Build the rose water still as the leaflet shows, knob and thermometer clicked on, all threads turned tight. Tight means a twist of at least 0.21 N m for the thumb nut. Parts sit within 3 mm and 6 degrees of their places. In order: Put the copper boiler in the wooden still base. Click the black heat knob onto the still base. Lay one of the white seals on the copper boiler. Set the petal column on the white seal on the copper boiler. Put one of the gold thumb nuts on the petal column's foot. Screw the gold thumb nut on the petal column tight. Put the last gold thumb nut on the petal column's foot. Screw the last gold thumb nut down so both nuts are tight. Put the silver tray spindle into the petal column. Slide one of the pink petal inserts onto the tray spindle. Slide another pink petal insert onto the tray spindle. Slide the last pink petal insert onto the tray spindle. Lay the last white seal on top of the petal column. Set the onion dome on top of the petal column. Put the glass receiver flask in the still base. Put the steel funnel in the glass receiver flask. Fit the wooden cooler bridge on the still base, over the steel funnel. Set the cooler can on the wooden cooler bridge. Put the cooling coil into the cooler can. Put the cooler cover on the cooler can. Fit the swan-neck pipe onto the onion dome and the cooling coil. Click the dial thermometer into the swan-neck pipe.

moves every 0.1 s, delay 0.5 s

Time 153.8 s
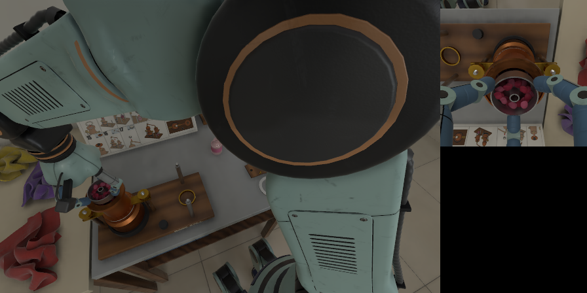C552 R433606301500600501401500516052t500467646i530518646m470517647e514518276

hold
R500500500
Rm515493495
hold
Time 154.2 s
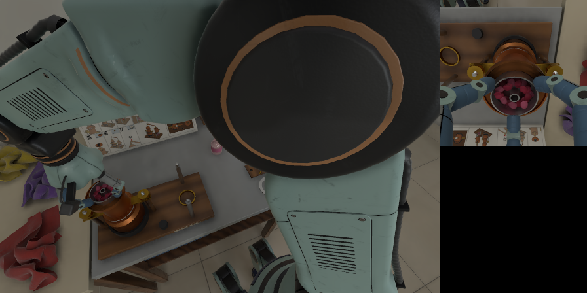C552 R433608301500600502401500516052t500467646i530518646m470517647e513518276

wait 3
R500500500500501500500t500507498i491495497m510495497
R500499500500502500500t500502500i498499500m502499500
Rt500498500i501501500m499501500
R500498500t500496500i503502500m497502500
